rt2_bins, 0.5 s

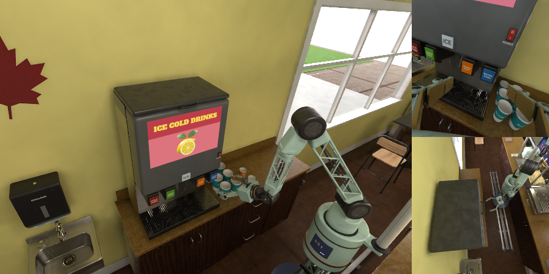R 512 -561 1257, 19 -89 -42, -96 -25 9, 158. Base. Camera 1290 260 2335, -49 -68 -54, -84 54 7

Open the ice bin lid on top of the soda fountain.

0 128 128 128 128 128 128 26 172 128 128
